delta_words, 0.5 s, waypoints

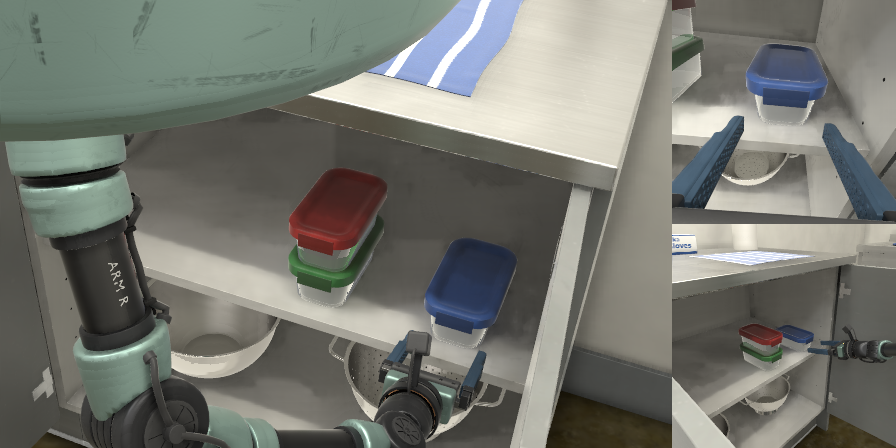R 176 815 843, 36 27 89, 93 0 -37, 80. Camera 1376, 3 59 80, 100 -5 0

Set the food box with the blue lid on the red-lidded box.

R right 23 down 20 away 57 tipaway 0
